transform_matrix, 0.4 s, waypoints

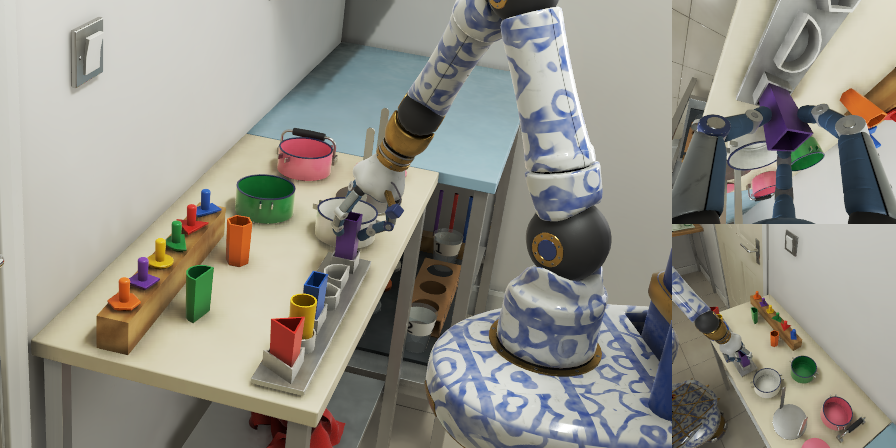R 281 -373 92, 32 -22 -92, 86 -34 38, 35, tips 0 -24 146, 22 13 147, -24 14 146. Base. Camera 612 1194 885, -17 -88 -44, -98 14 10
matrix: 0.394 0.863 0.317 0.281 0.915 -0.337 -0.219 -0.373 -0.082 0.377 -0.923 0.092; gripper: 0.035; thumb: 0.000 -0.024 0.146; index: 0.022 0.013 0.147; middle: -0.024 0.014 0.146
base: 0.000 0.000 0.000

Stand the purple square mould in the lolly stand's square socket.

matrix: 0.394 0.863 0.317 0.281 0.916 -0.337 -0.219 -0.373 -0.082 0.377 -0.923 0.072; gripper: 0.020; thumb: 0.000 -0.020 0.145; index: 0.012 0.010 0.144; middle: -0.015 0.011 0.143
